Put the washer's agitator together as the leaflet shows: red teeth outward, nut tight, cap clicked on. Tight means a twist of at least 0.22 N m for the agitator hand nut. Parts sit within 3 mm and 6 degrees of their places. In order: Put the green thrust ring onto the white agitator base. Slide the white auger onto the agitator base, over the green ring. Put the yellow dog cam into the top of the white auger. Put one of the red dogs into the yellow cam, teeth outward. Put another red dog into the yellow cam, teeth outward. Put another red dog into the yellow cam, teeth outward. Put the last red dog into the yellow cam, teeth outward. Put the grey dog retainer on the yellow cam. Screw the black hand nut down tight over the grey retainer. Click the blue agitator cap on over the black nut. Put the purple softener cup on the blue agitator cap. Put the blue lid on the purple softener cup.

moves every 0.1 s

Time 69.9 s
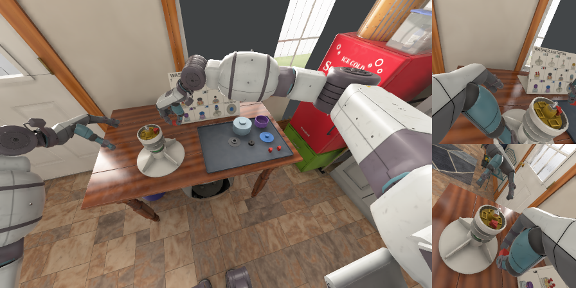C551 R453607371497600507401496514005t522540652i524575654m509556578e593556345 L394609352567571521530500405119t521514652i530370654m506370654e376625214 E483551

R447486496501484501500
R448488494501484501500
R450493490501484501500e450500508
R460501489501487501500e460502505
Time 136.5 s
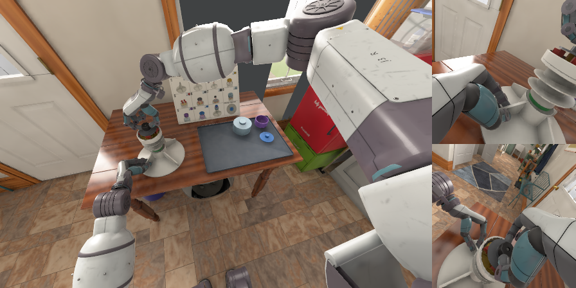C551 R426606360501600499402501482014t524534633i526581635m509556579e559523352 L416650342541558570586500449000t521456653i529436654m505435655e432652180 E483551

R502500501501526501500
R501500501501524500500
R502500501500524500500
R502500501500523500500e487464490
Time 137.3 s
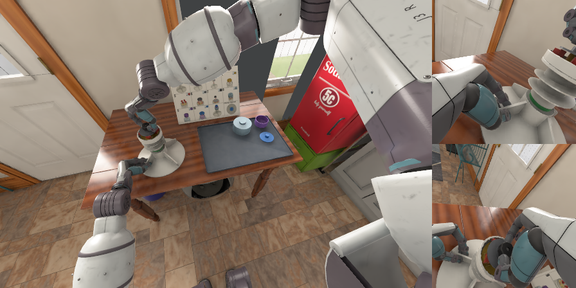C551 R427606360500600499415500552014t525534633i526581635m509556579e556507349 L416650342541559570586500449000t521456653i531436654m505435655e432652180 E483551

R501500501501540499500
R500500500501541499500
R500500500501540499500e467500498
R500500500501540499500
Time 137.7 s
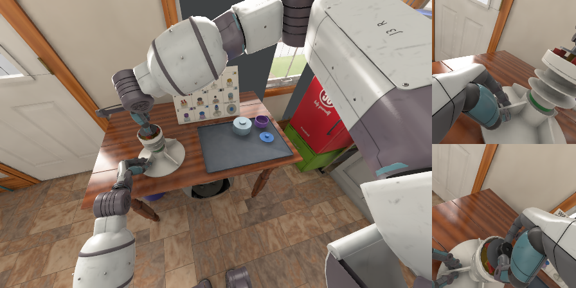C551 R427606360500600499458500591014t525534633i526581635m509556579e547510349 L416650342541559570586500449000t521456653i531436654m505435655e433652180 E483551

R500500500501540499500e460500495 Lt502477492i498511496m502511495
R500500500501540499500
R500500500500541498500e458506493
R500501500500541498500
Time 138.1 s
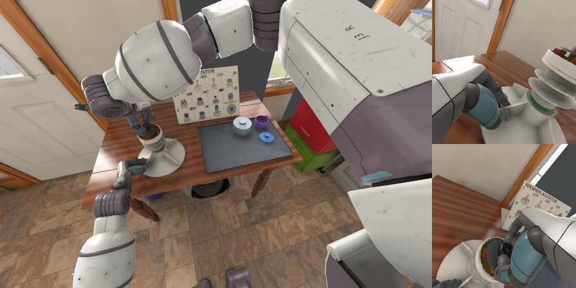C551 R427606360499600500517500599015t525533634i526580635m509556579e531512347 L416650342541559570586500449000t522456653i529436654m507435655e433652180 E483551

R499501500500540498500e462511492
R499500499500540499500e464505490
R499500500500536499500e468503490
R499500500500530499500
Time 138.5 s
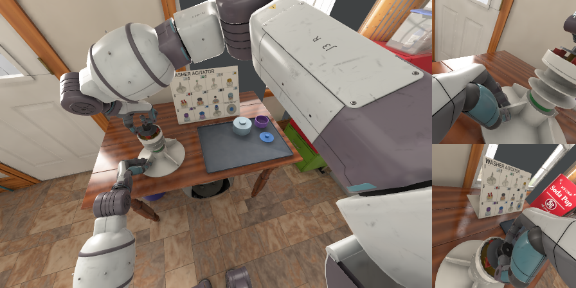C551 R427606359499600501568500574014t524534634i526580635m509556579e516515343 L416650342541559570586500449000t522456653i529436654m507435655e433652180 E483551

R499500500499523499500
R500500500499515499500
R500501500500508499500
hold
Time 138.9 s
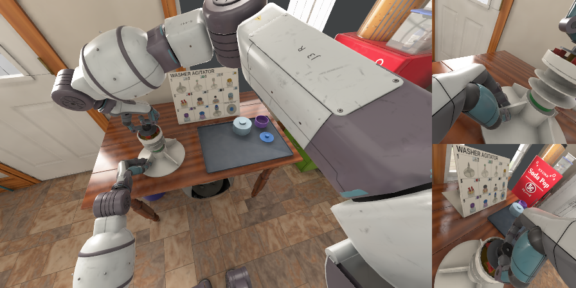C551 R427606359500600501584499555014t524534633i526580635m509556579e511519342 L416650342541559570586500449000t522456653i529436654m507435655e433652180 E483551

hold
R500500500499500500500t501507497i501493497
Rt500503499i500497499
Rt500499500i500501500
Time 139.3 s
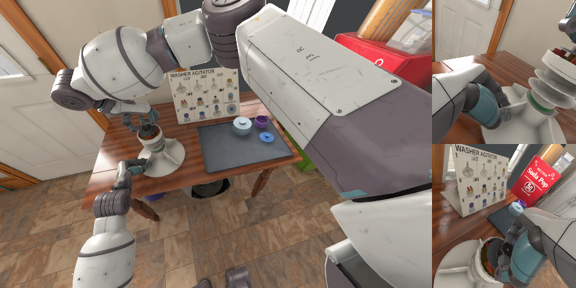C551 R427606359501600500584500554016t524533634i526582636m509556579e511519342 L416650342541559570586500449000t522456653i529436654m507435655e432652180 E483551

hold
Rt500499500
Rt500499500i500501500
Rt500497500i500502500
Rt500493501i499507499m500499503
Rt500494500m500498508
Rt500498500i499504500m500498509
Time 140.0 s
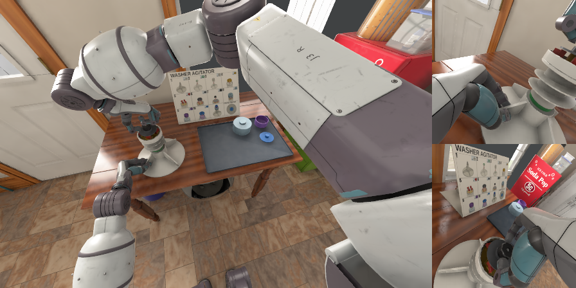C551 R427606359500600500584500554023t524527634i526586635m509556581e511519342 L416650342541559570586500449000t521456653i529436654m507435655e432652180 E483551

Rt500501499m500499509
Rm500500506
hold
Rm500501502
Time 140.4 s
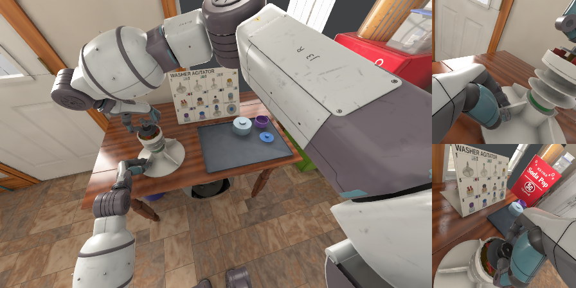C551 R427606359500600500584500554024t524527633i525589635m509554592e511519342 L416650342541559570586500449000t521456653i529436654m507435655e432652180 E483551

hold
R500500500500496500500
R500500500500491500500
R500500500500484501500e509490502
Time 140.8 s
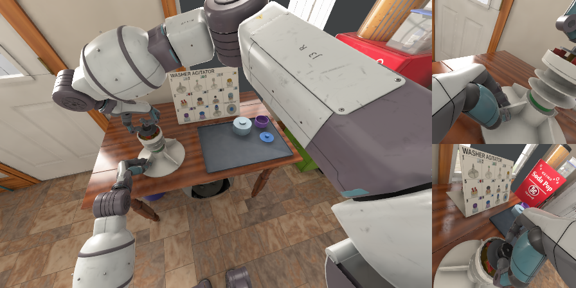C551 R427607359500600500579500562024t524527633i525589635m509555593e512518342 L416650342541558570586500449000t521456653i529436654m507435655e432652180 E483551

R501500499500477501500
R501500500500469500500 Li500510495m500511493
R501500501499461500500e530485507
R501500501499456501500e535482507
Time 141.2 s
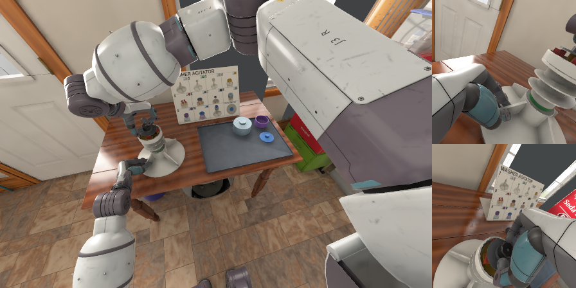C551 R427606359501600500539500592024t524527633i525589635m509555593e521512344 L416650342541558570586500449000t521456653i530436654m506435654e432652180 E483551

R501499500499454501500
R501499500499452501500e547490509
R500499501499452502500
R500500501499452502500e549498507
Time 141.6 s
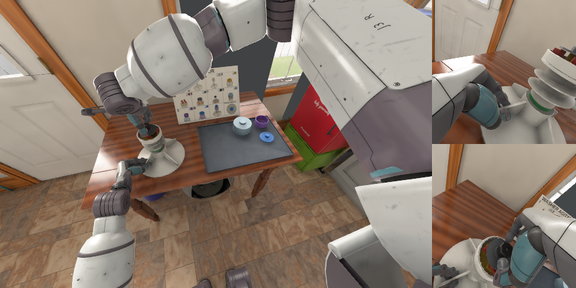C551 R427606359502600500470500595024t524527633i525589635m509555593e539508348 L416650342541558570586500449000t521456653i530435654m505435654e432652180 E483551

R501502500499452502500e546500505
R500499501499455502500
R500500501498458502500e531500502
R500500501498463502500e517490498 Le501500500
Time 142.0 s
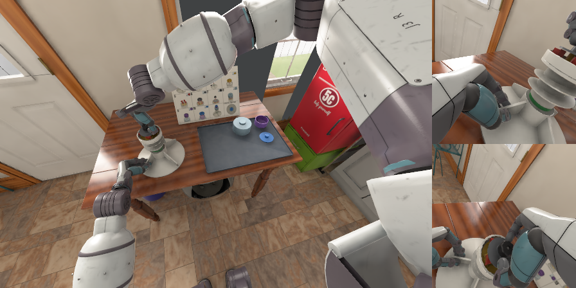C551 R427607359502600501422501563024t524527633i525589635m509555593e554508349 L416651342541558570586500449000t521456653i530435654m505435654e432652180 E483551

R500499502499470502500
R499500501499475501500
R499500502498477501500
R499500501498478501500
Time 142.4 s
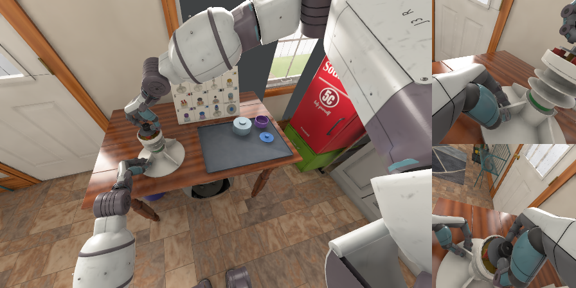C551 R427607360501600501403501522024t524527633i525589635m509555593e557506349 L416651342541558570586500449000t521456653i530435654m505435654e433652180 E483551

R499500500499477501500e515540508
R499500500499476501500e515560510
R500502501499475500500e510565508
R500502501499473500500
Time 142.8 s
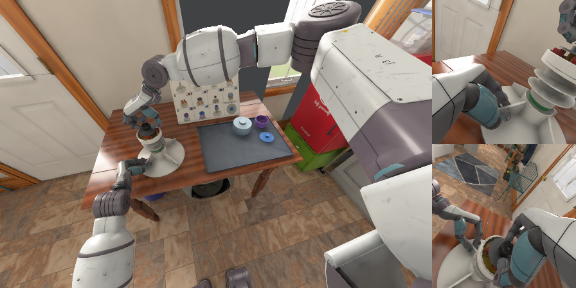C551 R427606359500600500401500486024t524527633i525589635m509555593e562527352 L416650341541559570586500449000t521456653i530435654m505435654e432652180 E483551

R499499501499470500500
R499500500499466500500 Lt503477491i499510496
R499501500500461500500e471526499
R498501500500456500500
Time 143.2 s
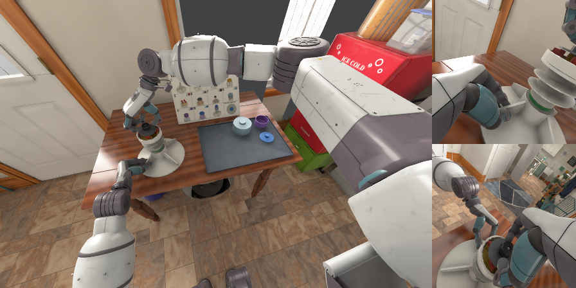C551 R427606360500600501417500445024t524527633i525589635m509555593e555541352 L416650342541559570586500449000t521456653i529435654m505435654e432652180 E483551

R498500499499453499500e449512496
R498502499499452499500
R498500499500452499500e441500491
R499500499501452499500e442489489
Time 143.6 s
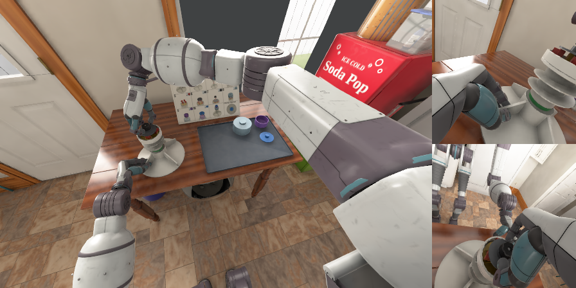C551 R426607359498600500481499402024t524527633i525589635m509555593e534546350 L416650342541559570586501449000t521456653i529435654m505435654e432652180 E483551

R499499499501453498500
R499500499501455498500e449490486
R499500499501460498500
R500499500501467498500
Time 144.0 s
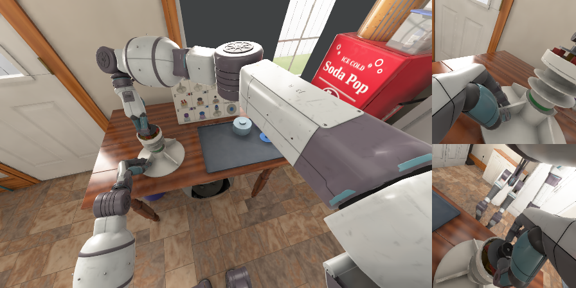C551 R426607359498600499536500407024t524527633i525589635m509555593e515542345 L416650342541558570586500449000t521456653i529435654m505435654e433652180 E483551

R500500500501475498500e477492492
R500500501502483498500
R500499500502491499500
R500499501501497499500
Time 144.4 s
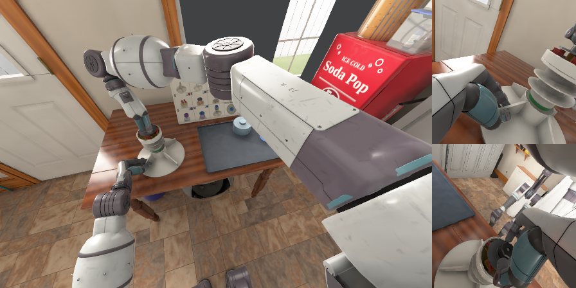C551 R426606359499600500560500420024t524527633i525589635m509555593e509540342 L416650342541558570586500449000t521456653i529435654m505435654e433652180 E483551

hold
hold
hold
R500500500500499500500t500504500i500496500
Rt500505500i500495500
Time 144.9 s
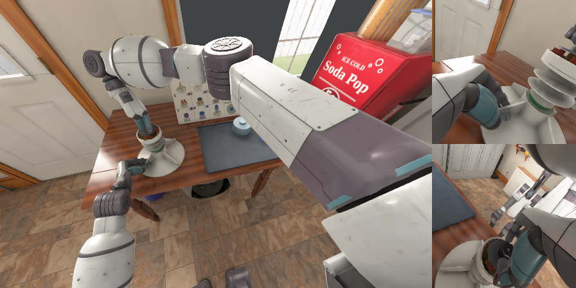C551 R426606359500600500561500420024t524527633i525589635m509555593e508540342 L416650342541558570586500449000t521456653i529435654m505435654e432652180 E483551

R499500500500499500500i501495500
R499500500501499500500t500503500i501495500
R499500500501499500500i501495500
Rt500502500i499500500
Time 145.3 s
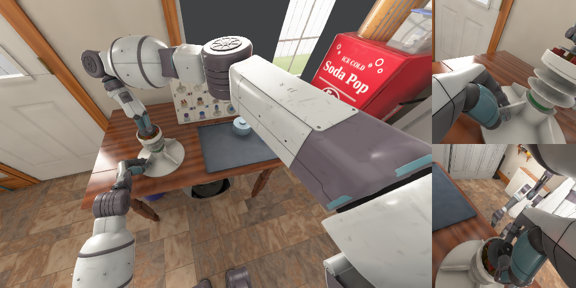C551 R426606359500600500562500422016t524533633i526582636m509555593e508539342 L416650342541558570586500449000t521456653i529435654m505435654e432652180 E483551

R500500501500503500500t500503500i500501500
R500501501500509500500t500501499i500496498
R500501500500517500500t500503498i501492497m500499496
R500500500500524500500t501506497i502490496e515504506
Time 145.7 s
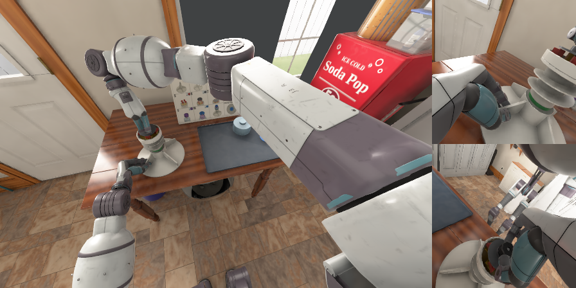C551 R426606359500600501551500414014t524534633i526582635m509555592e510541343 L416650342541558570586500449000t521456653i529435654m505435654e432652180 E483551

R500500501500530500500m500500496
R500500501499535500500t501507498i501491497m500500496e530505510
R500500501499538501500i501491497m500500496
R500500501500539501500m500500496e542503512
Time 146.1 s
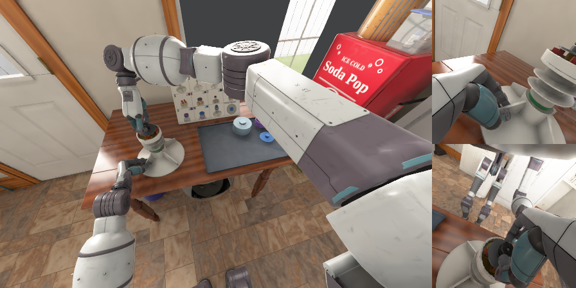C551 R426606359501600500512500401013t524534633i526581635m509554587e522543347 L416650342541558570586500449000t521456653i529435654m505435654e432652180 E483551

R501500501500539501500m500500496
R501500501500539501500e546500510
R501500501500539501500m500500496
R501500501500538501500e545495506
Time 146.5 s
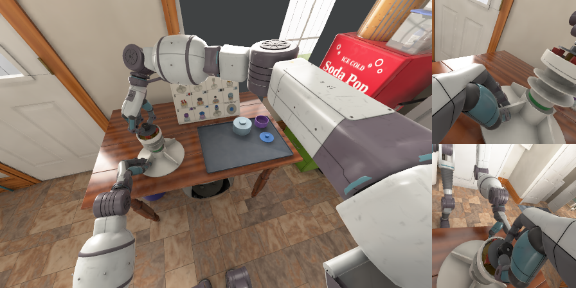C551 R426607360501600501450501414013t524534633i526581635m509554581e540543351 L416650342541558570586500449000t521456653i529435654m505435654e432652180 E483551

R501500501500538501500
R502500501500539501500m500501498e541485503
R502500501500539501500
R502500501500538501500e529471500
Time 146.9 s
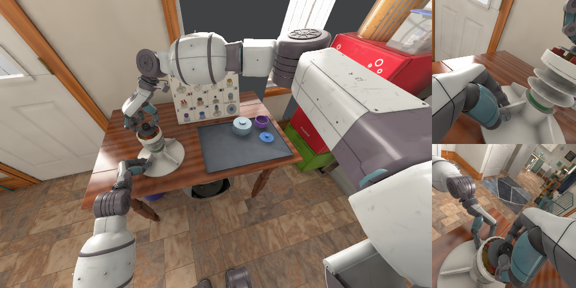C551 R426607360501600500411501454014t524534633i526581635m509555578e555537352 L416651342541558570586500449000t521456653i529435654m505435654e432652180 E483551

R502500501501535501500 L499500500499500500500
R502500501501531501500
R502500501501529501500e503459496 L499500499
R502500501500527500500
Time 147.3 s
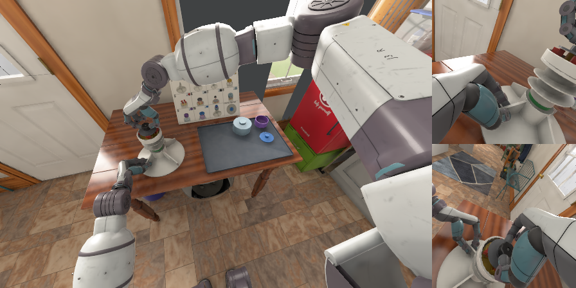C551 R426607360500600500400500495014t524534633i526581635m509555578e561521351 L416651342541559570586500449000t521456653i529435654m505435654e432652180 E483551

R502500501500526500500e496470495
R502500500501527500500e502496499 Le500500500
R502501500501528499500e506524504
R502502500501530499500e504534505
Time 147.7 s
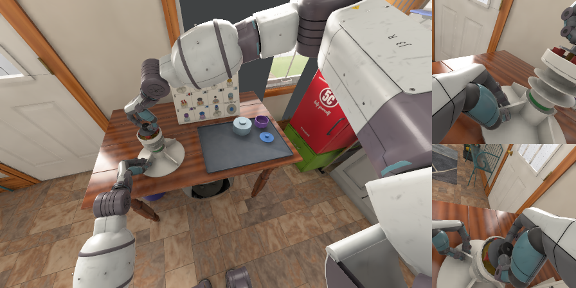C551 R426607360500600499406500534014t524534633i526581635m509555578e561519351 L416651342541559570586500449000t522456653i529435654m505435654e433652180 E483551

R502499502501534499500
R501500501501537500500
R500501499501538499500e474500500
R501500500501538499500 L499500499
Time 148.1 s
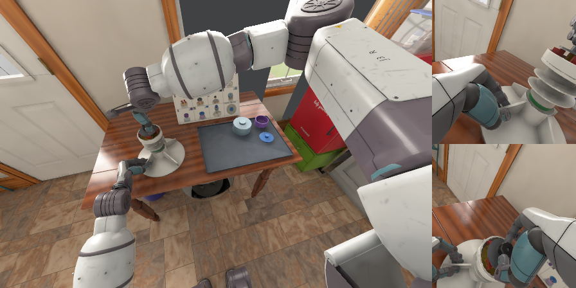C551 R427607360499600499435500576014t525534633i526581635m509555578e555524352 L416651342541559569586500449000t522456653i529435654m505435654e432652180 E483551

R500500500501538499500e466500499
R501500500501538499500
R500500500501538498500e460502496
R500500500501538498500
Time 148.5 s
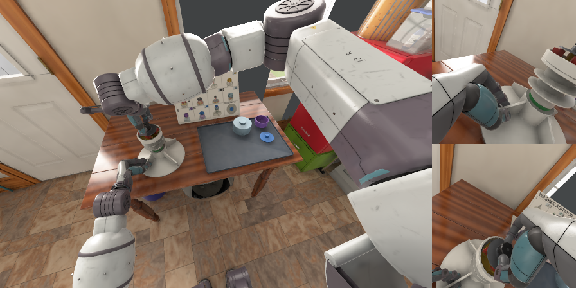C551 R427606360499600500493500600014t525534633i526580635m509555578e541525351 L416650342541559569586500449000t522456653i529435654m505435654e432652180 E483551

R500500500501538498500e457498492
R500500499500538499500e460499492
R499500499500538499500
R499500500500538499500e465506491
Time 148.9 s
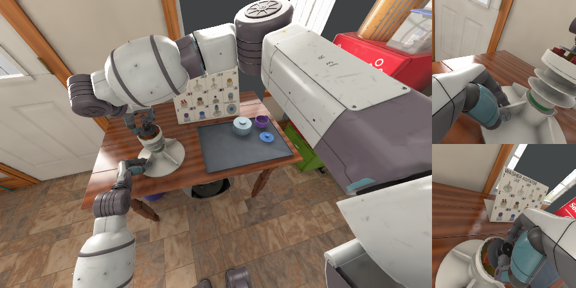C551 R427606359499600500548500588014t525534633i526580635m509555578e525527348 L416650342541559569586500449000t522456653i529435654m505435654e433652180 E483551

R499500500500534499500e467493489
R499500500500528499500e473489490
R500500500500520499500e480489492
R500500500500513499500
